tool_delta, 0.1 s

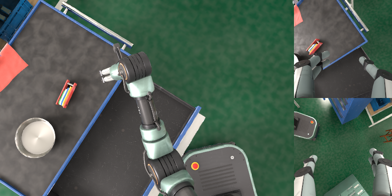R 536 955 378, -36 93 4, -50 -23 84, 126, tips 0 -75 146, 12 74 147, -12 74 147. L -110 1004 212, -32 94 14, 90 25 35, 74, tips 0 50 146, 12 -41 147, -12 -41 147. Camera 2117, -1 99 12, 100 1 0

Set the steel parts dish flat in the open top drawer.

R500500500500500500500 L487455519510508497489t500491500i500504500m500504500
